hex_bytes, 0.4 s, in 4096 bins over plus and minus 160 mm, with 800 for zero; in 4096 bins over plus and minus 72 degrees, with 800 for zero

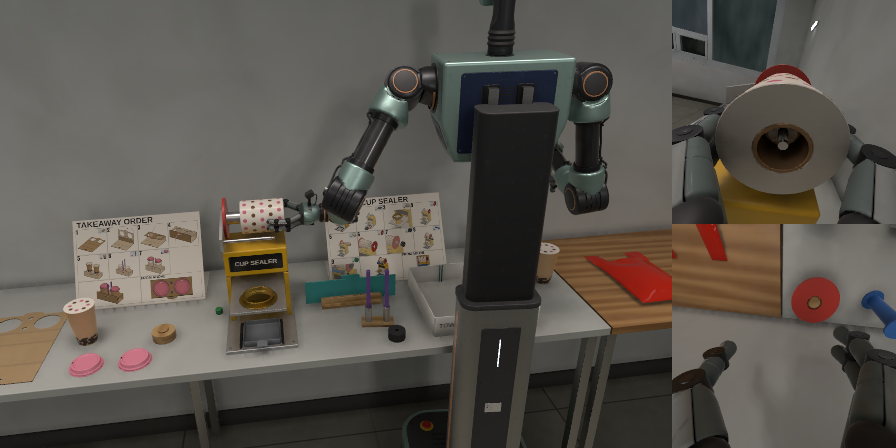R 690 740 1824, 12 94 31, -96 18 -19, 107, tips 0 -63 145, 12 62 147, -12 62 147. L -220 669 1544, -99 -5 -14, -12 -18 98, 91, tips 0 54 146, 12 -54 147, -12 -55 146. Base. Camera 1760, -1 42 91, 100 3 0

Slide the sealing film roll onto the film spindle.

7FF8057FD8008008002598008008008008008008008008007E77F99C780080080063D800800800800800800800810800800800800
